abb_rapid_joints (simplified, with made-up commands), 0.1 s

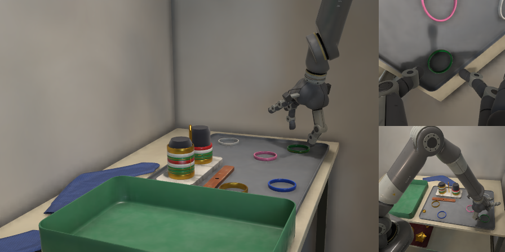R joints 33 42 -4 110 11 11 -26, 542 -350 72, 26 -19 -95, 86 -40 32, 71, tips 0 -48 176, 30 125 157, 0 46 178, -30 123 159. Torso joints 773. Camera -20 888 433, 61 -75 -25, -78 -63 -2
MoveAbsJ [33.1,41.8,-3.6,110.2,11.2,11.0,-25.8], v10, fine, tool0;
g_MoveTo 70.6;
Set_thumb [0.0,-48.1,176.2];
Set_index [30.3,124.6,157.2];
Set_middle [0.0,45.7,178.1];
Set_ring [-30.3,122.9,158.6];
Set_torso [773.4];

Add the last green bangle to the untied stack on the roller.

MoveAbsJ [31.2,45.9,-6.3,102.1,7.5,23.9,-27.5], v400, fine, tool0;
g_MoveTo 71.0;
Set_thumb [0.0,-48.5,176.2];
Set_index [30.3,125.2,156.7];
Set_middle [0.0,45.4,178.1];
Set_ring [-30.3,125.5,156.2];
